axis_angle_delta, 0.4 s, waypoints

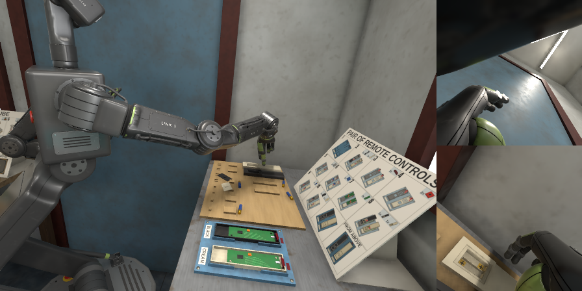R 712 -191 54, 12 -12 -99, 65 76 -1, 54, tips 15 12 125, 24 81 125, 6 81 125, -10 40 67, -21 39 59. L 219 148 263, 84 -24 49, 44 -24 -86, 96, tips 15 12 123, 21 -106 124, 4 -106 125, -13 -107 122, -28 -104 102. Base. Camera -18 -821 435, 56 76 -33, 81 -58 8

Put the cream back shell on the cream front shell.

right position: -0.2 0.0 -2.8; rotation: -0.15 0.87 -0.47 0.1; gripper: 5.5; thumb: 0.0 0.0 0.0; index: 0.0 0.0 0.0; middle: 0.0 0.0 0.0; ring: 0.0 0.0 0.0; little: 0.0 0.0 -0.1
left position: 0.0 0.0 0.0; rotation: 0.41 -0.91 0.04 0.1; thumb: 0.0 0.0 0.0; index: 0.0 0.0 0.0; middle: 0.0 0.0 0.0; ring: 0.0 0.0 0.0
base: 0.0 0.0 0.0
